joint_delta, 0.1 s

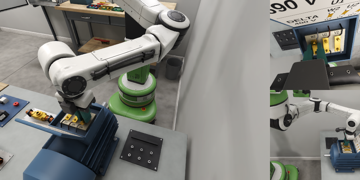R joints -72 74 92 102 -74 -92 -36, 745 136 255, 0 0 -100, 10 -100 0, 14. Torso joints 562. Base. Camera 928 402 664, -64 -27 -71, -39 92 0

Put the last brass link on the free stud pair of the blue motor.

R500500500500500500500515 B500500500
